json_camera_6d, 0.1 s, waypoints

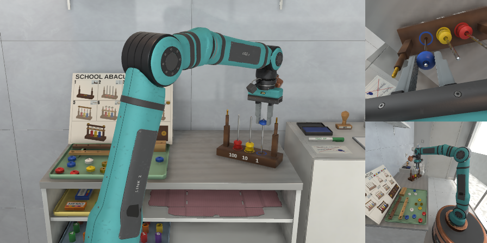R 287 -3 1434, 0 95 31, -85 -16 50, 28. Camera 599, 0 -95 -31
{"arm": {"position": [0.287, -0.003, 1.434], "rotation": [-0.524, 0.265, -0.809, -0.852, -0.161, 0.499], "gripper": 0.028}}

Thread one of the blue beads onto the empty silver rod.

{"arm": {"position": [0.286, 0.035, 1.446], "rotation": [-0.524, 0.265, -0.809, -0.852, -0.166, 0.497], "gripper": 0.000}}
